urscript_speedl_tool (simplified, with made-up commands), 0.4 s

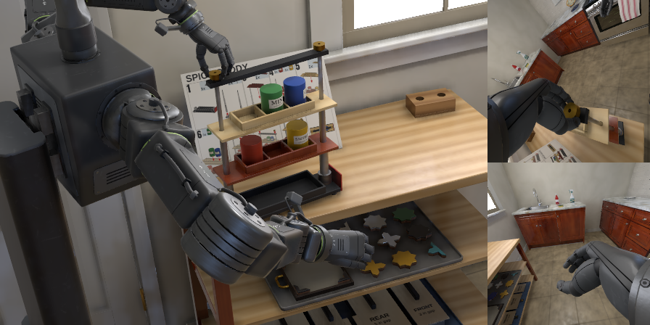R 111 932 1192, 10 71 70, 99 0 -14, 24, tips 13 21 104, 18 58 106, 3 58 105, -11 58 103, -23 60 91. L -139 813 1722, -1 100 1, -92 -2 39, 22, tips 13 -22 104, 18 -58 105, 3 -57 105, -11 -52 102, -23 -53 92. Base. Camera 1234, -5 52 85, 100 9 0

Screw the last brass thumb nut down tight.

right: speedl(in_tool([-0.001, 0.000, -0.001, 0.00, 0.00, 0.00]), a=5)
right: rq_move(179)
right: set_thumb([0.000, 0.000, 0.000])
right: set_index([0.000, 0.000, 0.000])
right: set_middle([0.000, 0.000, 0.000])
right: set_ring([0.000, 0.000, 0.000])
right: set_little([0.000, 0.000, 0.000])
left: speedl(in_tool([0.000, -0.001, -0.003, 0.02, -0.01, 1.62]), a=5)
left: rq_move(231)
left: set_thumb([0.000, 0.000, 0.000])
left: set_index([0.000, 0.000, 0.000])
left: set_middle([0.000, 0.000, 0.000])
left: set_ring([0.000, 0.000, 0.000])
left: set_little([0.000, 0.000, 0.000])
set_base([0.000, 0.000, 0.000])
